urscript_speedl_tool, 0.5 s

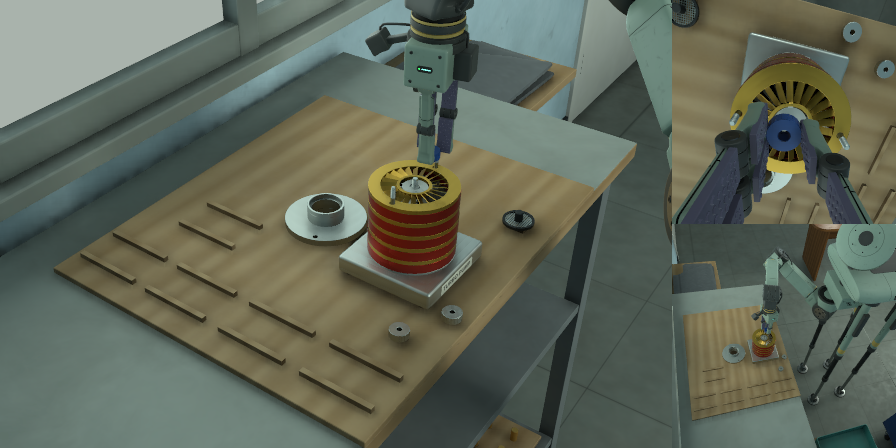R 115 576 964, 1 100 0, -39 0 -92, 23. Base. Camera 780, 0 59 81, 100 1 0

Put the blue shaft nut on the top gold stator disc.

speedl(in_tool([-0.002, 0.006, 0.036, 0.00, 0.00, -0.02]), a=5)
rq_move(228)
set_base([0.000, 0.000, 0.000])
